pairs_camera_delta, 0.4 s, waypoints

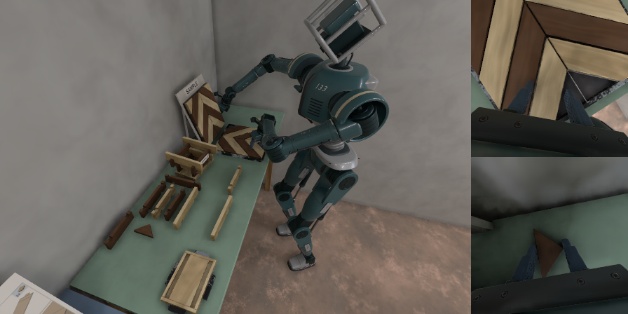R -127 -288 1620, -46 59 66, 27 -62 74, 46. L 120 -71 1336, -21 55 81, 89 -24 39, 56. Base. Camera 837, -2 -77 -64

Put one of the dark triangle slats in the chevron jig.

R: position x=+0 y=-11 z=-9 grip=-10 | L: position x=+0 y=-10 z=-8 rotation rx=+0.0 ry=+0.0 rz=-0.1 | base forward=+0 left=+0 turn_left=+0.0
